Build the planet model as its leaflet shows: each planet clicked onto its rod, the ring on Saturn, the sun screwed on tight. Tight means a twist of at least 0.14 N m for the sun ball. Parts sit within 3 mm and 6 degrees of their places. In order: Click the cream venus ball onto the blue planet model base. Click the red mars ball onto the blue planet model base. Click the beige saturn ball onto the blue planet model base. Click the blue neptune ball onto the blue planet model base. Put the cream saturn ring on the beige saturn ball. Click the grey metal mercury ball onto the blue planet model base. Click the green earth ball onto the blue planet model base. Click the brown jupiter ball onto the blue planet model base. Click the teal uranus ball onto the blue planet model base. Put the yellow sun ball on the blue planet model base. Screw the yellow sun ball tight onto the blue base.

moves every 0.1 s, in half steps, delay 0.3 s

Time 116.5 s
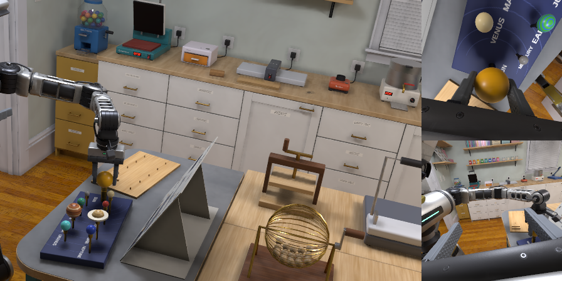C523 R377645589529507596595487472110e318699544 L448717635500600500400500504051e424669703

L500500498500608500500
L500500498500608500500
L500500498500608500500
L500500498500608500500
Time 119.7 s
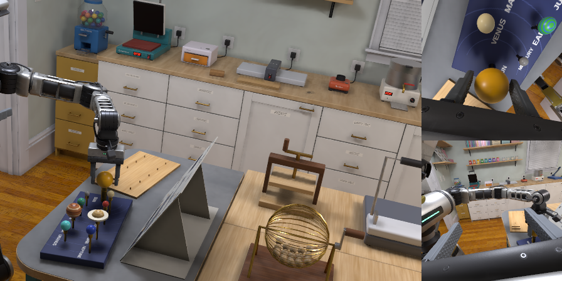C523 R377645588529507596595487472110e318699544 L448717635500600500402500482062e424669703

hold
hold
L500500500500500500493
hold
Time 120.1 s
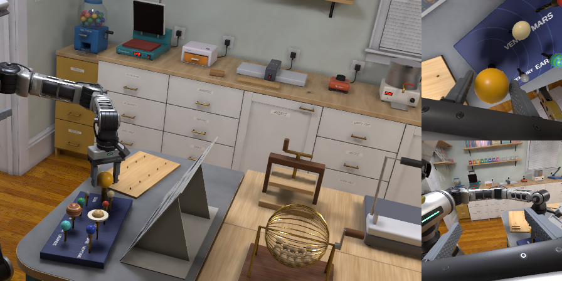C523 R377645588529507596595487472110e318699544 L448717635500600500420500440062e423669702

L500500500500502500493
hold
L500500500500500500493
hold
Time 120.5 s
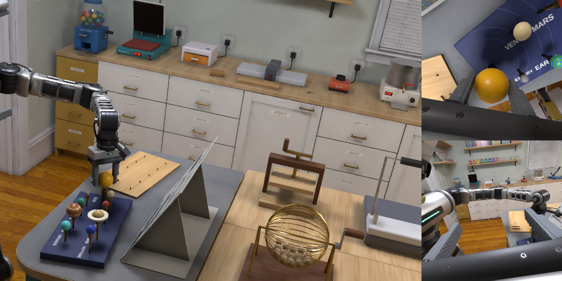C523 R377645588529507596595487472110e318699544 L448717635500600500420500440055e423670702

L500500500500506500500
L500500500500542500500
L500500500500580500500
L500500500500596500500
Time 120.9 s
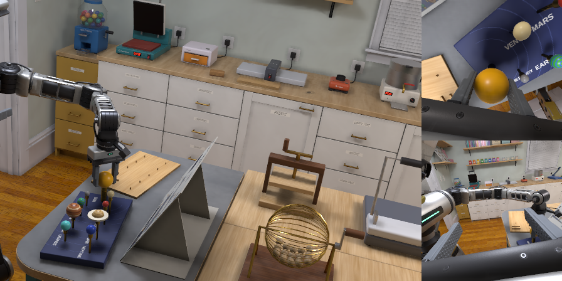C523 R377645588529507596595487472110e318699544 L448717635500600500419500441051e423669702

L500500500500598500500
L500500500500598500500
L500500500500598500500
L500500500500598500500
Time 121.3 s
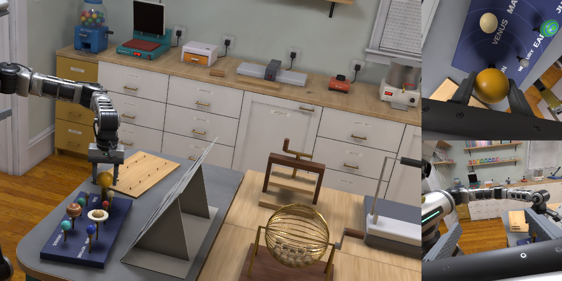C523 R377645588529507596595487472110e318699544 L448717635500600500400500496051e424669703

L500500500500598500500
L502500500500598500500
L502500500500598500500
L502500500500598500500
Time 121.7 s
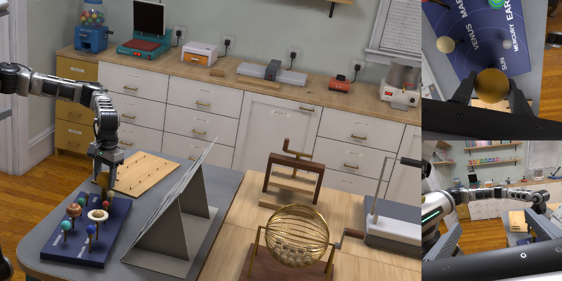C523 R377645589529507596595487472110e318699544 L448717635500600500424500565051e424668703

L502500500500596500500
L502500500500584500500
L502500498500572500500
L502500498500562500500
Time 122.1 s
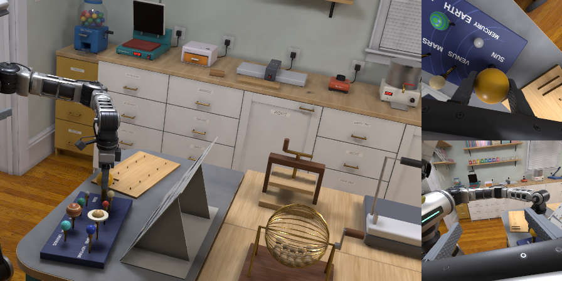C523 R377645589529507596595487472110e318699544 L448717635500600500489500599051e424667703

L502500498500556500500
L500500498500552500504
L498500500500546500500
L498500500500538500500
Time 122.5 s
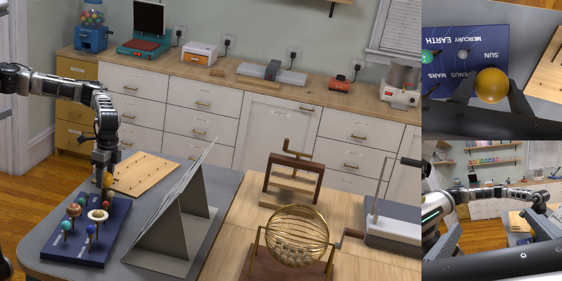C523 R377645588529507596595487472110e318699544 L449717635500600500542500591053e424667703

L500500500500530500500
L500500498500518500504
hold
hold
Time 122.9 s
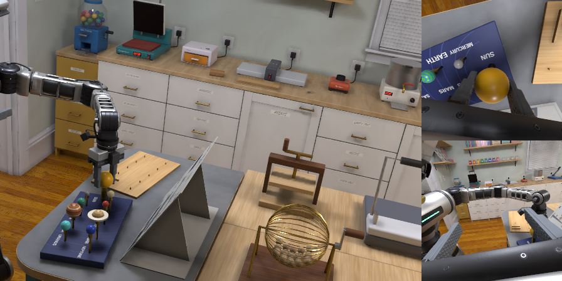C523 R377645589529507596595487472110e318699544 L448717635500600500565500576051e424667703

hold
hold
L500500500500506500525
hold
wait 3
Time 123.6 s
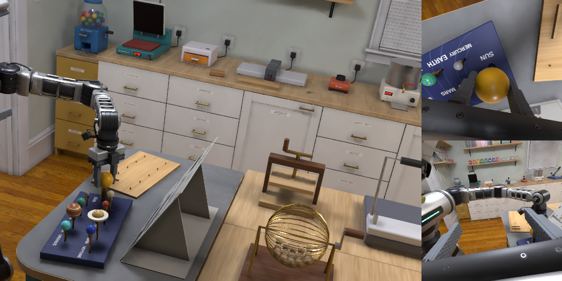C523 R377645589529507596595487472110e318699544 L448717635500600500567500574074e424667703

hold
L500474500
L498448502
L490430505
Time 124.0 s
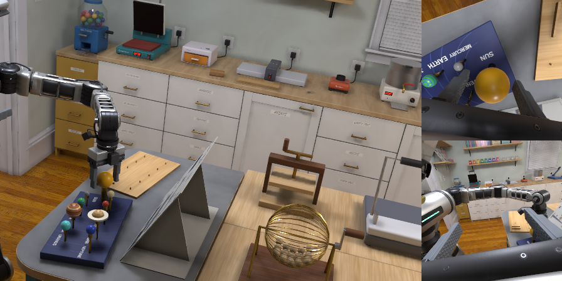C523 R377645588529507596595487472110e318699544 L448717635500600500569500573076e424667703

L483422511
L471424518
L461434523
L465452522e496472524
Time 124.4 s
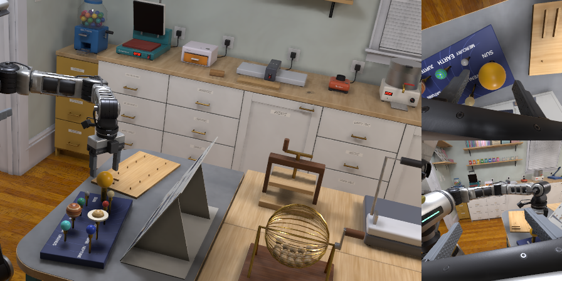C523 R377645588529507596595487472110e318699544 L447705636500600500569500573076e424663703

L475466516500500500500e495472520
L487482509
hold
hold
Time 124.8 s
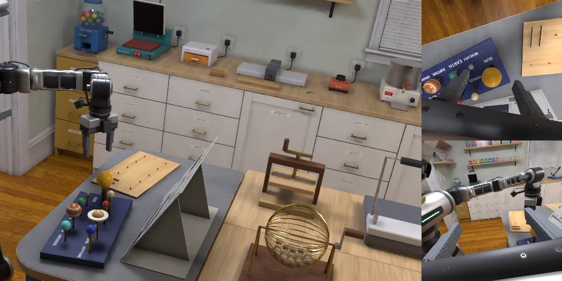C523 R377645589529507596595487472110e318699544 L440692640500600500568500573076e423656708

hold
hold
hold
hold
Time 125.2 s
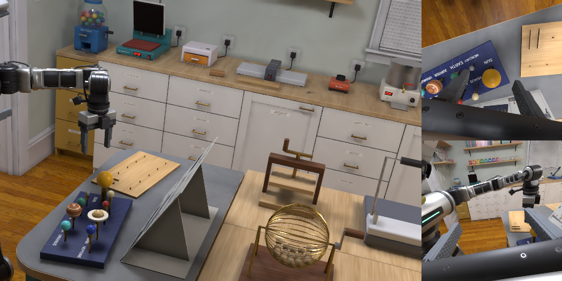C523 R377645588529507596595487472110e318699544 L439691641500600500568500573076e423655709

hold
hold
hold
hold
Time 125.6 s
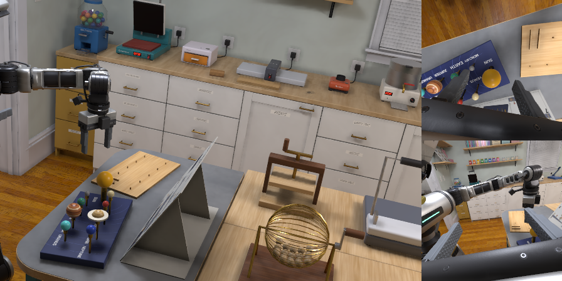C523 R377645588529507596595487472110e318699544 L439691641500600500568500573076e423655709

hold
hold
hold
hold
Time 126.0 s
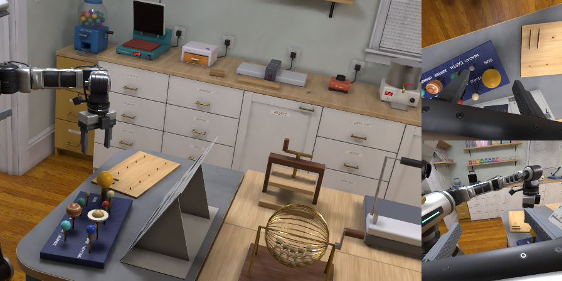C523 R377645589529507596595487472110e318699544 L439691641500600500568500573076e423655709

done
